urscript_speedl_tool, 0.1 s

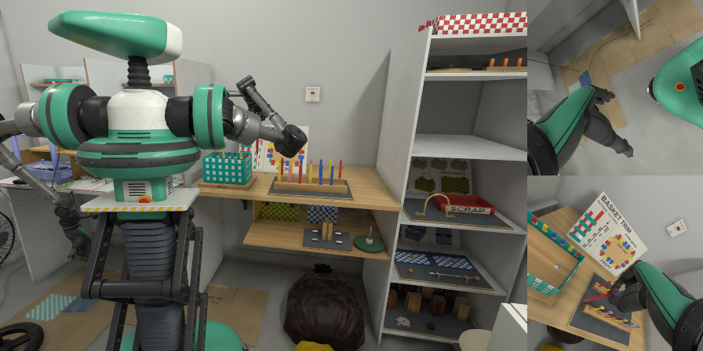R -27 173 1297, 18 98 0, 23 -4 97, 0, tips 15 39 124, 16 56 125, 6 45 63, -10 43 56, -22 42 51. L -722 642 934, 0 87 -50, 2 -50 -86, 96, tips 15 12 123, 21 -106 124, 4 -106 125, -13 -107 122, -28 -104 102. Base. Camera 1281, 0 30 95, 100 0 0

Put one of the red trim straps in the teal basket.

speedl(in_tool([0.210, -0.025, -0.022, 0.00, 0.00, 0.00]), a=5) # right
rq_move(255) # right
set_thumb([0.000, 0.000, 0.000]) # right
set_index([0.000, 0.000, 0.000]) # right
set_middle([0.000, 0.000, 0.000]) # right
set_ring([0.000, 0.000, 0.000]) # right
set_little([0.000, 0.000, 0.000]) # right
speedl(in_tool([0.000, 0.000, 0.000, 0.00, 0.00, 0.00]), a=5) # left
rq_move(0) # left
set_thumb([0.000, 0.000, 0.000]) # left
set_index([0.000, 0.000, 0.000]) # left
set_middle([0.000, 0.000, 0.000]) # left
set_ring([0.000, 0.000, 0.000]) # left
set_little([0.000, 0.000, 0.000]) # left
set_base([0.000, 0.000, 0.00])
